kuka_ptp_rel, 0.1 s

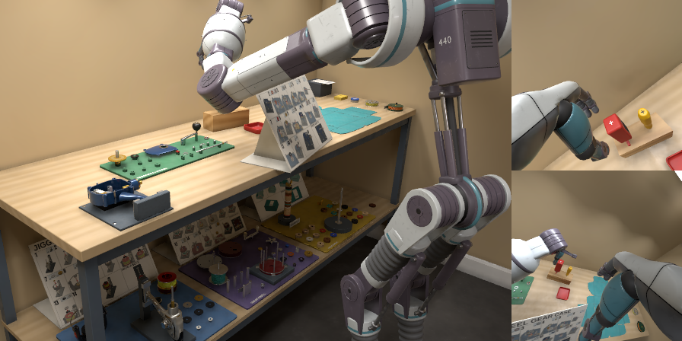R joints 120 21 -63 112 70 -114 81, 597 68 567, 0 0 -100, 100 0 0, 119, tips 21 -14 152, 30 130 154, 6 130 155. L joints 73 32 -31 89 26 -93 39, 871 290 262, 0 0 -100, -96 -29 0, 70, tips 21 -13 153, 30 -103 155, 6 -103 154. Torso joints 499. Base. Camera -923 989 584, 83 -42 -37, -44 -90 3

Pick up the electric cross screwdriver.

L: PTP_REL {A1 0.15, A2 -0.99, A3 -0.51, A4 -0.98, A5 -0.74, A6 0.52, A7 0.28}
L: GRIP(69.6)
